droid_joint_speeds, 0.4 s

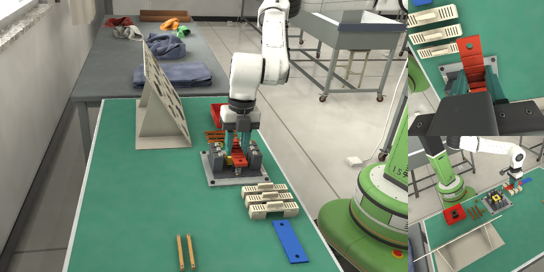R joints 37 87 -111 90 85 -68 -14, 910 -10 144, 1 0 -100, 93 -37 1, 32. Torso joints 525. Base. Camera 1410 636 639, -46 -74 -49, -86 50 4

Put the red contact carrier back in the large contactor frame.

[0.55, 0.23, 0.01, 0.59, 0.02, -0.02, -0.01, 1.00, -0.002, 0.000, 0.000, 0.000]
